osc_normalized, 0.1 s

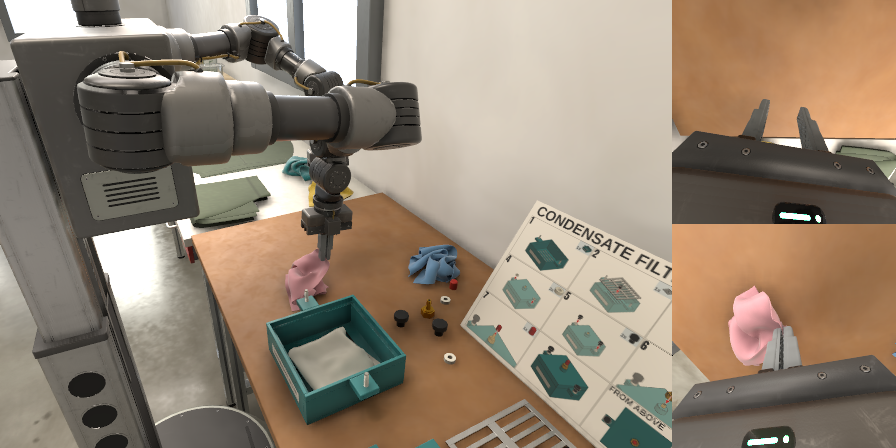R 414 -3 886, -8 0 -100, 100 -1 -8, 2. L 531 236 938, -1 -8 -100, -99 16 -1, 40. Base. Camera 81 -813 1454, 36 80 -48, 91 -41 0

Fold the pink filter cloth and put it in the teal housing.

[0.004, 0.012, 0.078, -0.003, -0.017, -0.007, 1.00, -0.017, 0.014, 0.028, -0.091, 0.007, 0.019, 0.28, 0.000, 0.000, 0.000]
